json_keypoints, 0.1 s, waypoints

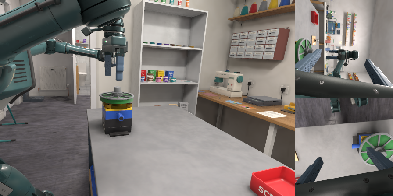R 400 -116 256, 0 0 -100, 0 100 0, 110. L 520 213 332, 7 -99 10, -16 8 98, 110. Base. Camera 203 -714 323, 48 85 -22, 88 -48 6
{"right": {"points": [400.0, -116.1, 376.4, 400.0, -181.1, 256.4, 400.0, -51.1, 256.5]}, "left": {"points": [511.5, 332.2, 320.1, 510.1, 218.5, 395.5, 530.6, 207.7, 267.6]}, "base": [0.0, 0.0, 0.000]}

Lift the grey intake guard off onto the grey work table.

{"right": {"points": [400.1, -116.2, 376.0, 400.1, -181.2, 256.0, 400.1, -51.2, 256.0]}, "left": {"points": [501.8, 338.0, 302.2, 488.2, 220.9, 370.9, 494.0, 216.2, 241.1]}, "base": [-0.1, -0.1, 0.000]}
